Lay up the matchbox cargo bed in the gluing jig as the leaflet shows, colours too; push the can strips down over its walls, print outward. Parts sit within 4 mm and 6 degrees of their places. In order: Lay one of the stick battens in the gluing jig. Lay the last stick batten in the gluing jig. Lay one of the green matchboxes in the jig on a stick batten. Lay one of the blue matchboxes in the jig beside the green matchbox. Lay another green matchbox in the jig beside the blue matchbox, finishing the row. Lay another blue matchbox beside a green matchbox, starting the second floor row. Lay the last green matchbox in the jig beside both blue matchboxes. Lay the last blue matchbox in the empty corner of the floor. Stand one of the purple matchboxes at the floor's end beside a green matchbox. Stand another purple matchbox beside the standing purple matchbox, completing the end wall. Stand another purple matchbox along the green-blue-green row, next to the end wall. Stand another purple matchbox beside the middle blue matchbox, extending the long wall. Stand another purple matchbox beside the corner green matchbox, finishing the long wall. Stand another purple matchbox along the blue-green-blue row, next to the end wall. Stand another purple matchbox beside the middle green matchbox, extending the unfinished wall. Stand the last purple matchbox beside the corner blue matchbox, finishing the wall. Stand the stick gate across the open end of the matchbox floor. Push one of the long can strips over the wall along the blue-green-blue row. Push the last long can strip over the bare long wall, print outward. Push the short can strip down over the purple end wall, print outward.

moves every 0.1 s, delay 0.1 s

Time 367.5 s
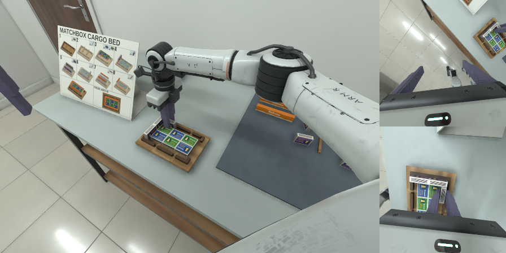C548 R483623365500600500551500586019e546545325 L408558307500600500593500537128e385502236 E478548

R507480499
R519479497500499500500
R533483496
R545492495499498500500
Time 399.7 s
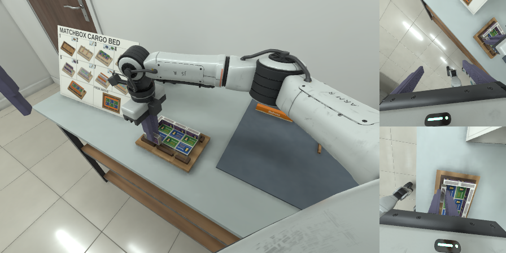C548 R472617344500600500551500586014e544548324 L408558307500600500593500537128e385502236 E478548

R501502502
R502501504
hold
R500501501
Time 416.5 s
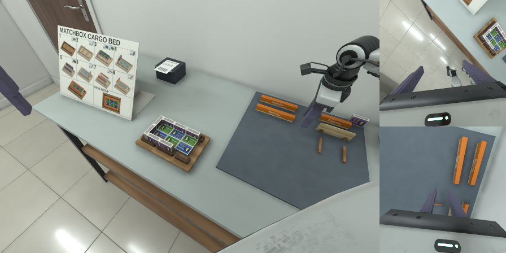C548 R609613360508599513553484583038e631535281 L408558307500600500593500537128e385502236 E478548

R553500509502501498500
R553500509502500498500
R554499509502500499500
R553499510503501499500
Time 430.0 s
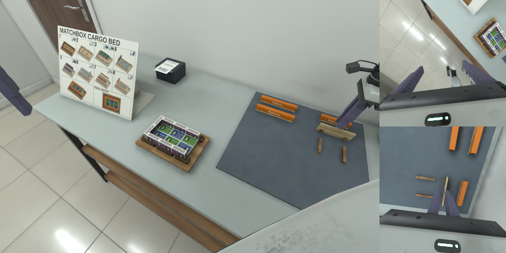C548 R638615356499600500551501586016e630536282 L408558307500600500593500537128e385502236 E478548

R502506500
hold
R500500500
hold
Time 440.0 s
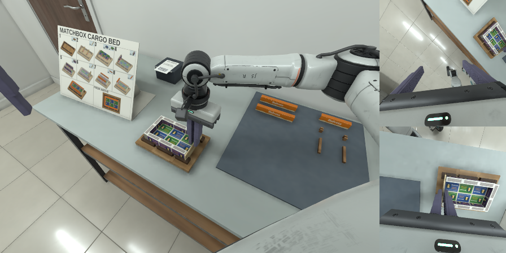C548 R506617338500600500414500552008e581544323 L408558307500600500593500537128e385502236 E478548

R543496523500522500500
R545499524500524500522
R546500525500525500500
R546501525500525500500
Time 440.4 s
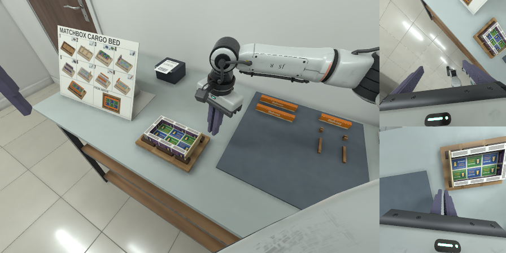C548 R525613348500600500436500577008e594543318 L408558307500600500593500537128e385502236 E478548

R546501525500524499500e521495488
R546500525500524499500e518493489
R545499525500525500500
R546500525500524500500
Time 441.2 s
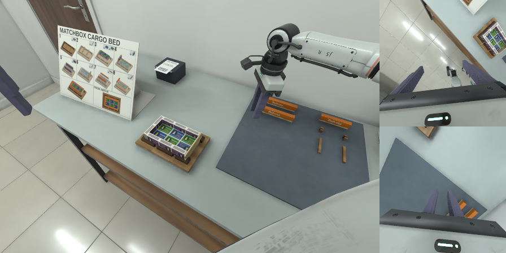C548 R563613369500600499502501600030e609540309 L408558307500600500593500537128e385502236 E478548

R545501525500525499500
R541505523501521499500
R534513519501516499500
R523518513501511499500
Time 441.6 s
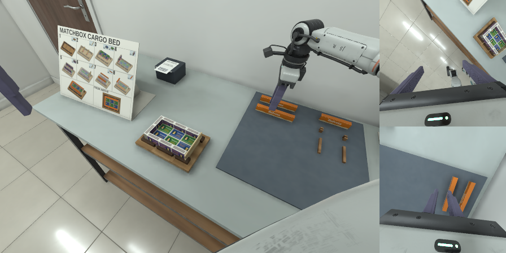C548 R586614381499600500542501591030e608541310 L408558307500600500593500537128e385502236 E478548

R510519507
R502514502
R500506500
hold
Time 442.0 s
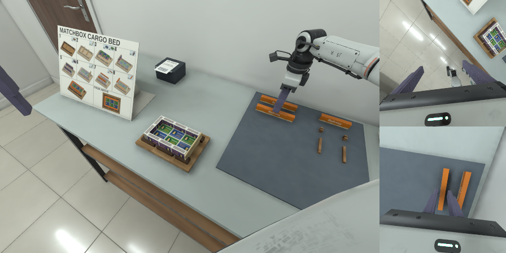C548 R592621384500600500551500586030e606544311 L408558307500600500593500537128e385502236 E478548

R500500500500500500500
hold
hold
R499500500
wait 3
R500504501
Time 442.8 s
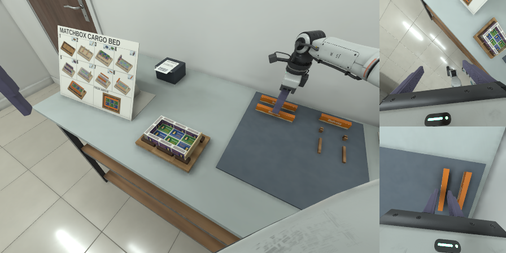C548 R592622384500600500551500586030e606544311 L408558307500600500593500537128e385502236 E478548

R500508501
R499509500
R499507500
R500504500
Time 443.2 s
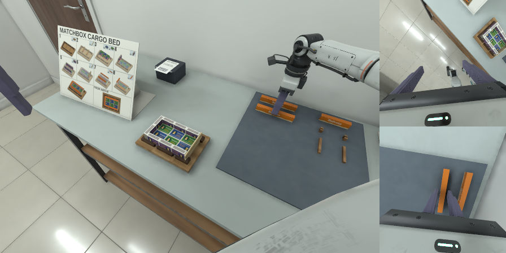C548 R592624385500600500551500586030e605545311 L408558307500600500593500537128e385502236 E478548

hold
hold
R500500500500500500485
hold
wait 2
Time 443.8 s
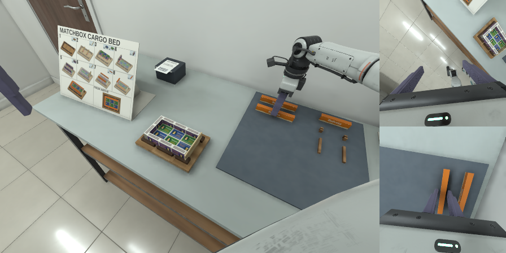C548 R592625385500600500551500586030e605545312 L408558307500600500593500537128e385502236 E478548

hold
hold
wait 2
R500491500
R500480500
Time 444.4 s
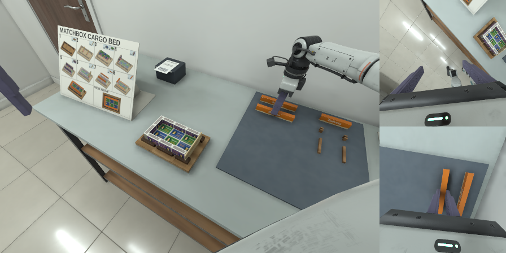C548 R592626385500600500551500586017e605545312 L408558307500600500593500537128e385502236 E478548

R499469499
R494464498
R481470492
R466481485499500500500
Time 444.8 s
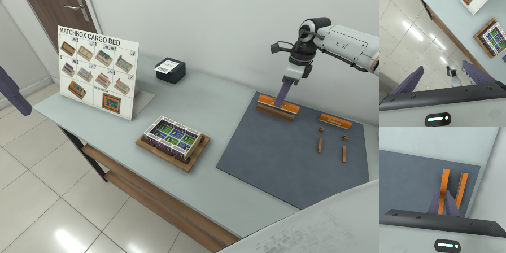C548 R591613384500600500551500586017e607541311 L408558307500600500593500537128e385502236 E478548

R456492481e501494500
R452498480499500501500
R451500479
R450500478
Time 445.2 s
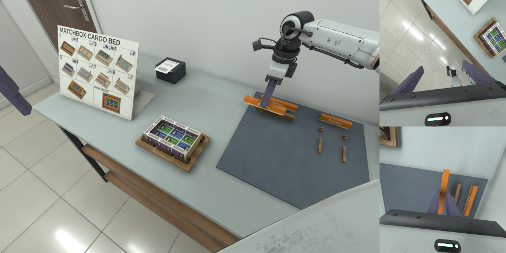C548 R570608375500600500551500586017e608538310 L408558307500600500593500537128e385502236 E478548

R450500479499500501500
R451500479498500501500
R451501479
R451501479
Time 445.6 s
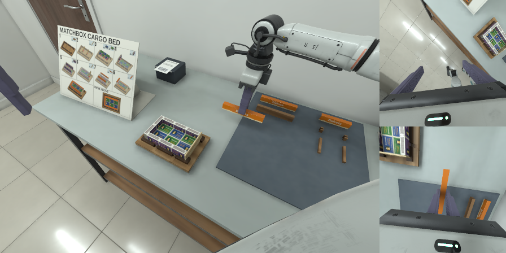C548 R548608366499600498551502586017e603539314 L408558307500600500593500537128e385502236 E478548

R451500479499500501500
R451500479
R451500479
R451500479499500501500e470500512
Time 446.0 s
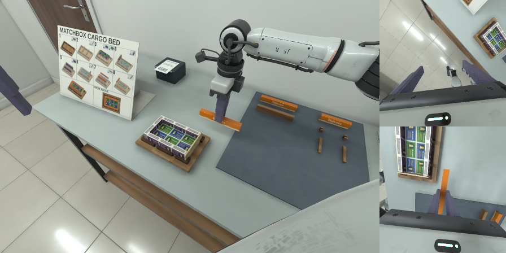C548 R526608357499600498551503586017e593541319 L408558307500600500593500537128e385502236 E478548

R451500479e468500511
R452500479e466500510
R452500479
R451499480499500501500
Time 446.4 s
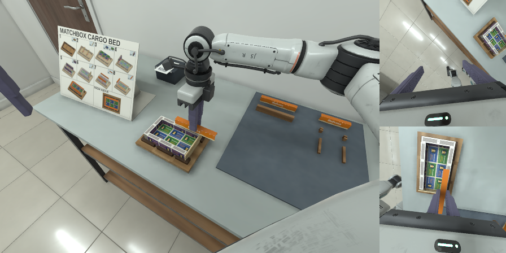C548 R504609347498600497551504586017e579541324 L408558307500600500593500537128e385502236 E478548

R453500481
R459501482
R472506488
R485510494
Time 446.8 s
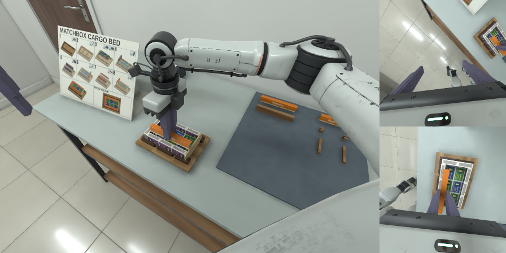C548 R485609339498600496551505586017e562542326 L408558307500600500593500537128e385502236 E478548

R494508498
R499503499
hold
hold
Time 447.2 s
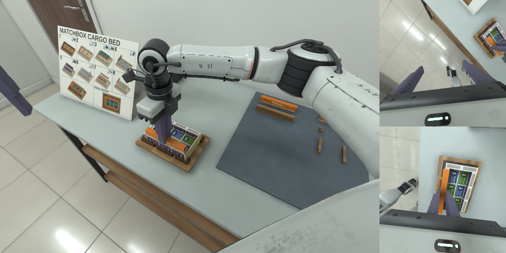C548 R483611338498600496551505586017e558544326 L408558307500600500593500537128e385502236 E478548

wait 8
R501500501
hold
R500500500
hold
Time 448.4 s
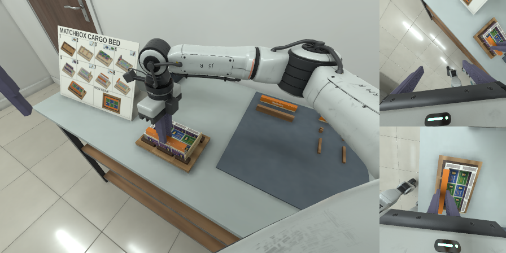C548 R483611338498600496551505586017e558544326 L408558307500600500593500537128e385502236 E478548

hold
R500503500500501500500
R500506500
R500507501
R500507501
R501506501
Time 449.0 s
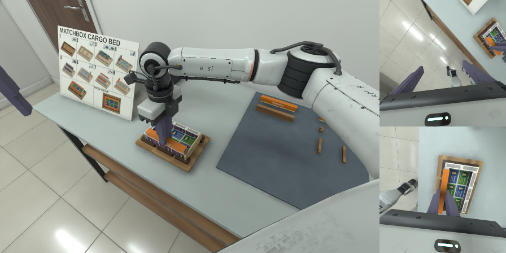C548 R483614338497600496552505586017e558545326 L408558307500600500593500537128e385502236 E478548

R501505502
R501505502
R500505500
R500506500501500500500
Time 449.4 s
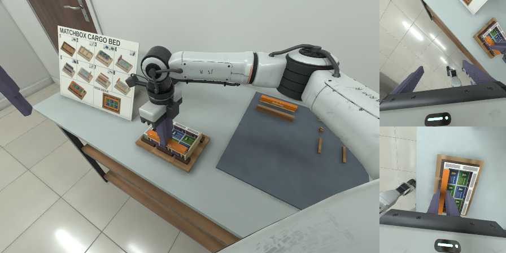C548 R483616339498600496551505586017e558546326 L408558307500600500593500537128e385502236 E478548

R499507499502500499500
R499507499503500498500
R499507499503500498500
R500505499
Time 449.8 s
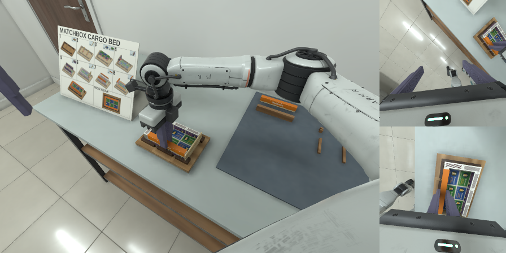C548 R483619339499600499552502586017e557547326 L408558307500600500593500537128e385502236 E478548

hold
hold
R500500500
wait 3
R500500500500500500505
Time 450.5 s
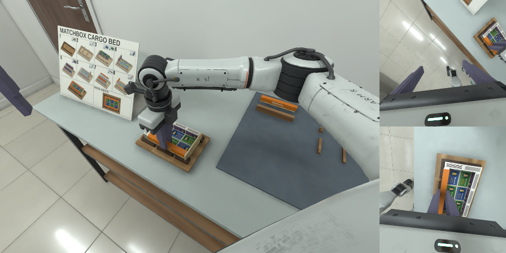C548 R483619339500600500552500586017e557547326 L408558307500600500593500537128e385502236 E478548

hold
hold
hold
R500497501
R501490501
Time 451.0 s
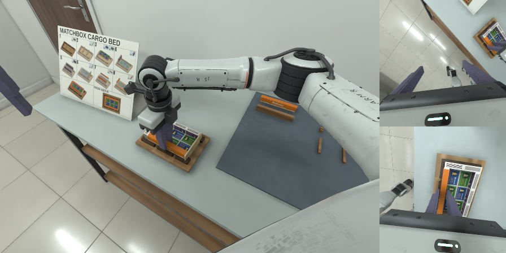C548 R483620339500600500552500586022e557547326 L408558307500600500593500537128e385502236 E478548

R506485503500504500500
R519487509501514500500
R532491516501523500500
R539495521500529500500
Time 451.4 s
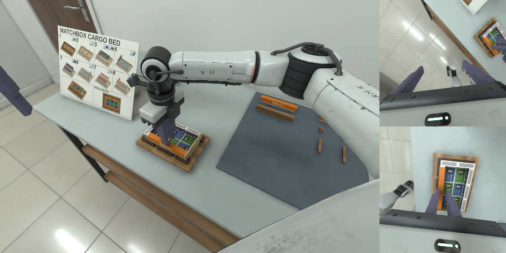C548 R485615340500600500556500583022e561545326 L408558307500600500593500537128e385502236 E478548

R541499522500532500508
R542501521501533499500
R542500522501533499500
R542500522501532500500
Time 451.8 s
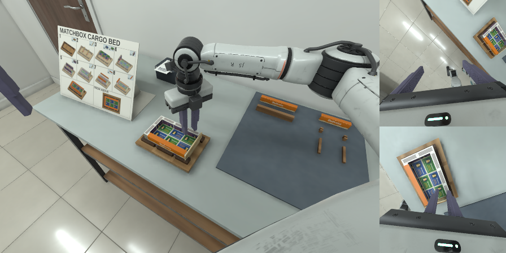C548 R505613350501600502590499544030e576544325 L408558307500600500593500537128e385502236 E478548

R542500522502532500500
R542500522502532500500
R542500522501532500500
R542500522501532500500
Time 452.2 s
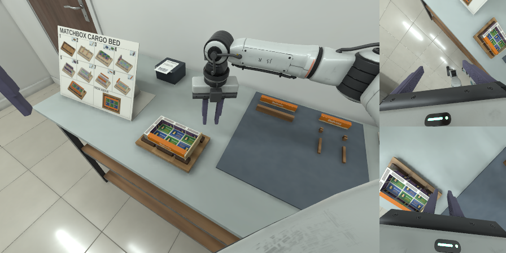C548 R523613360501600503600499495030e588544321 L408558307500600500593500537128e385502236 E478548

R542500522502533500500
R542500522502533500500
R542500522502532500500
R542500522502532501500
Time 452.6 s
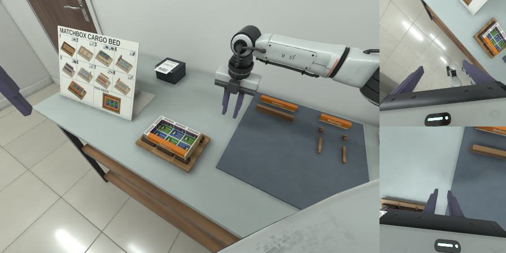C548 R540613368502600504588500452030e597543317 L408558307500600500593500537128e385502236 E478548

R542500521502532501500e512497493
R541501521502532501500e509495495
R541500522503532501500
R542500522503532501500
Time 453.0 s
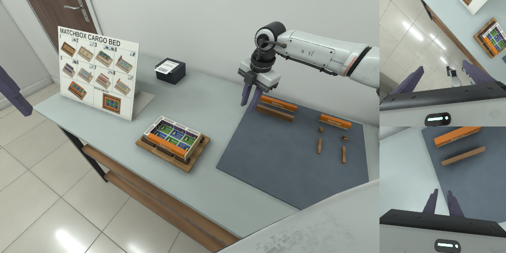C548 R561614379503600506549503413030e602542314 L408558307500600500593500537128e385502236 E478548

R542500523502532501500
R542500523502532501500
R541500522503532501500
R542500522503532501500
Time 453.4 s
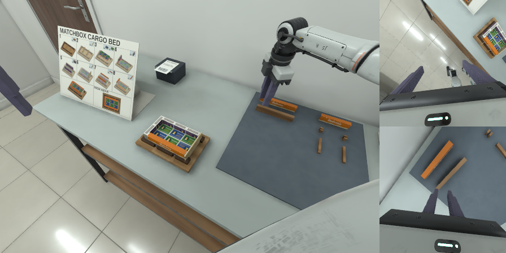C548 R580613389504600507501507400030e602542314 L408558307500600500593500537128e385502236 E478548

R540502521503530501500
R534509519503525501500
R526515515502518501500
R514518508501509500500
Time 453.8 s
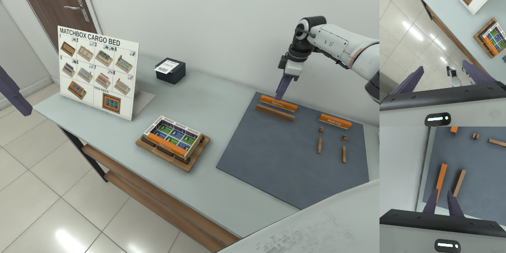C548 R596614397505600508460509409030e597543317 L408558307500600500593500537128e385502236 E478548

R504516503
R501508501
hold
R500500500
